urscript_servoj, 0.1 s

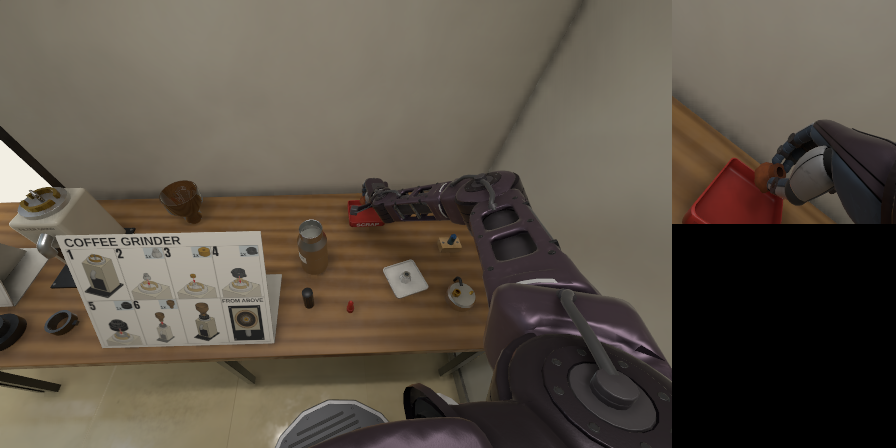R joints 69 43 -116 62 -4 -32 127, 638 -340 111, 37 -6 -93, 87 -32 37, 13, tips 13 26 104, 21 51 105, 5 52 105, -9 36 47, -18 35 42. Torso joints 747. Base. Head -22 51. Camera 122 -31 722, 58 -23 -78, -37 -93 0
servoj([1.1995, 0.7442, -2.0267, 1.0815, -0.0726, -0.5550, 2.2089])
rq_move(215)
set_thumb([0.013, 0.026, 0.104])
set_index([0.021, 0.051, 0.105])
set_middle([0.005, 0.052, 0.105])
set_ring([-0.009, 0.036, 0.047])
set_little([-0.018, 0.035, 0.042])
set_torso([0.747])
set_base([0.000, 0.000, 0.0000])
set_head([-0.3813, 0.8938])

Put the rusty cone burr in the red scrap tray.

servoj([1.1425, 0.6766, -2.0197, 0.9287, -0.0709, -0.4716, 2.2356])
rq_move(254)
set_thumb([0.014, 0.039, 0.100])
set_index([0.019, 0.046, 0.103])
set_middle([0.005, 0.044, 0.102])
set_ring([-0.009, 0.035, 0.047])
set_base([0.000, 0.000, 0.0001])
